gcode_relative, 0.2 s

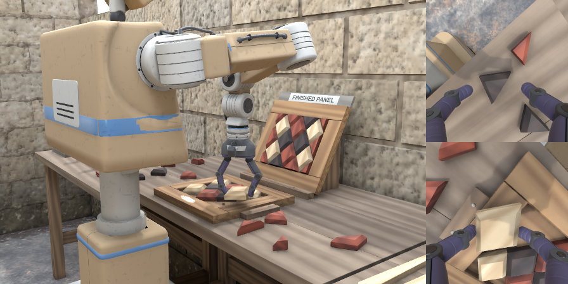R 306 -95 143, 0 -1 -100, -60 80 0, 52, tips 0 -34 146, 0 35 147. L 230 416 141, -11 8 -99, 62 79 -1, 66, tips 0 41 146, 0 -41 147. Base. Camera -424 -1027 487, 56 81 -17, 82 -57 -1

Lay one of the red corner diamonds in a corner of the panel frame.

T1 G91 G1 X-5.1 Y40.2 Z-4.5 A-0.1 B0.1 C0.5 S37.4
T2 G91 G1 X-10.6 Y42.9 Z-4.2 A0.6 B0.9 C0.0 S65.6
